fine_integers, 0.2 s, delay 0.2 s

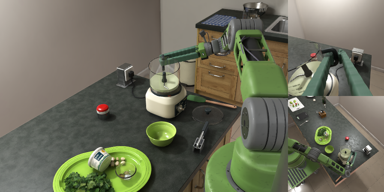R 666 -577 1128, 89 36 -27, 41 -91 13, 13. Camera 38 595 1733, 46 -71 -53, -85 -52 -5
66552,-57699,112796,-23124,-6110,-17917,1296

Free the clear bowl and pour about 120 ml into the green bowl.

66493,-50862,117492,-22208,-9670,-19010,24
